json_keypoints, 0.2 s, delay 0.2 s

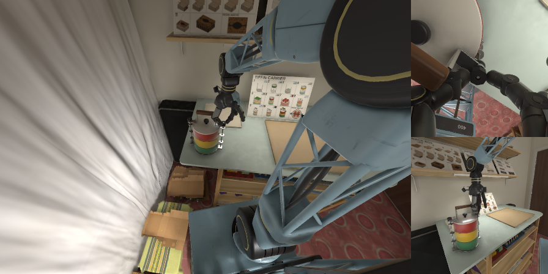R 528 -2 222, 0 0 -100, 31 -95 0, 20, tips 0 -25 176, 30 97 175, 0 19 178, -30 100 175. Base. Camera 17 189 697, 66 -12 -74, -18 -98 0
{"arm": {"points": [528.1, -1.4, 342.1, 521.8, 17.3, 222.0, 534.1, -21.0, 222.1], "thumb": [0.0, -24.5, 175.5], "index": [30.3, 97.4, 175.1], "middle": [0.0, 19.0, 177.7], "ring": [-30.3, 99.9, 174.7]}, "base": [0.0, 0.0, 0.000]}

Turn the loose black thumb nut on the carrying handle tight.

{"arm": {"points": [530.9, -0.5, 342.3, 518.4, 16.4, 222.2, 543.1, -18.6, 222.4], "thumb": [0.0, -25.5, 175.5], "index": [30.3, 100.4, 174.1], "middle": [0.0, 20.3, 177.9], "ring": [-30.3, 100.1, 173.5]}}
